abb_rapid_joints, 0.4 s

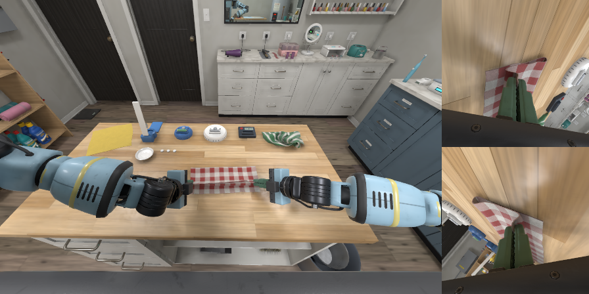R joints 82 56 -98 118 -151 28 168, 474 -139 879, 52 57 -64, -77 -1 -64, 2. L joints 106 37 -122 125 21 -62 21, 463 116 890, 63 -21 -75, 76 0 65, 2. Torso joints 472. Base. Head 0 45. Camera 150 0 1395, 71 0 -71, 0 -100 0
T_ROB_R: MoveAbsJ [82.5,56.0,-97.6,117.6,-150.6,27.6,167.6], vmax, fine, tool0;
T_ROB_R: g_MoveTo 2.0;
T_ROB_L: MoveAbsJ [105.7,37.2,-121.7,125.0,21.3,-61.6,21.0], vmax, fine, tool0;
T_ROB_L: g_MoveTo 1.9;
Set_torso [472.3];
Set_base [0.0,0.0,0.0];
Set_head [0.0,45.0];

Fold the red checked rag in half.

T_ROB_R: MoveAbsJ [81.4,56.1,-96.6,117.4,-150.7,27.5,167.2], vmax, fine, tool0;
T_ROB_R: g_MoveTo 1.4;
T_ROB_L: MoveAbsJ [105.8,37.1,-121.7,124.7,21.7,-61.4,20.8], vmax, fine, tool0;
T_ROB_L: g_MoveTo 0.2;
Set_base [0.0,-0.1,0.0];
